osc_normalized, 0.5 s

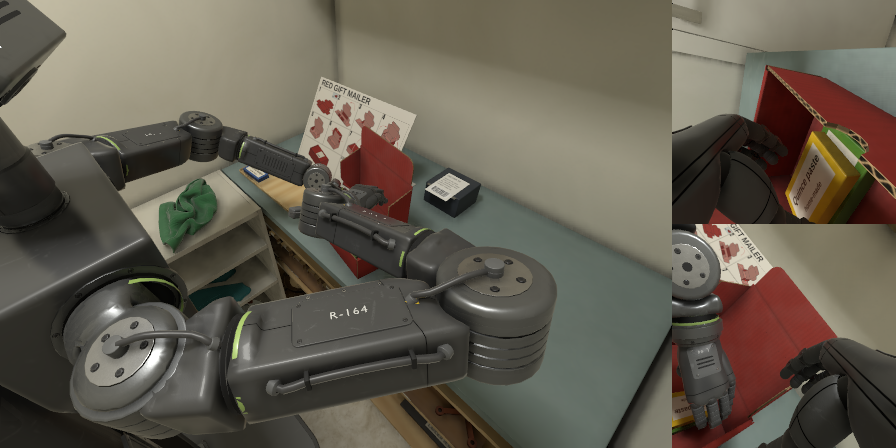R 499 -62 1001, 35 3 -94, 88 32 34, 66, tips 13 0 104, 18 79 105, 3 78 106, -11 79 102, -23 80 90. L 579 4 837, 52 -15 -84, 27 96 0, 64, tips 13 -1 105, 17 -77 105, 3 -78 105, -11 -78 102, -23 -78 91. Base. Camera 124 -425 1488, 45 55 -70, 74 -67 -6

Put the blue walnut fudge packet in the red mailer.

[-0.002, 0.000, 0.001, 0.000, 0.000, 0.000, -0.65, 0.000, 0.000, 0.000, 0.000, 0.000, 0.000, 0.000, 0.000, 0.000, 0.000, 0.000, 0.000, 0.000, 0.000, 0.000, -0.153, 0.427, 0.263, -0.010, 0.024, 0.345, -0.38, 0.000, -0.018, 0.000, 0.000, 0.014, 0.000, 0.000, 0.017, 0.000, 0.000, 0.020, 0.000, 0.001, 0.013, 0.005, 0.000, 0.000, 0.000]
